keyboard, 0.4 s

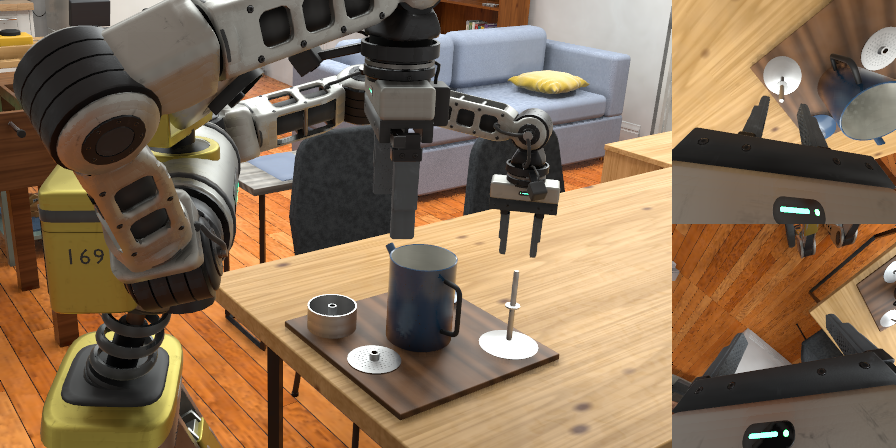R 60 265 737, 0 100 0, -8 0 100, 110. L 326 548 1306, 0 100 0, -97 0 24, 40. Base. Camera 1507, 1 36 93, 100 -2 0

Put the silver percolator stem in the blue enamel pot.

L> d4 f39 w9
